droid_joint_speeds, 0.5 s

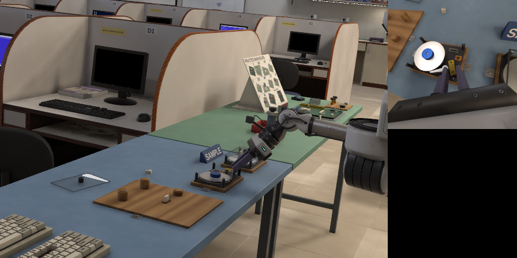R joints 110 87 -88 106 -71 55 -31, 648 -358 47, 64 24 -73, 35 -94 0, 19. Torso joints 550. Camera 241 1366 578, 30 -93 -23, -94 -33 8

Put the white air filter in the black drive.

[-0.01, 0.16, 0.04, 0.23, -0.09, -0.13, 0.40, 0.73, 0.000]
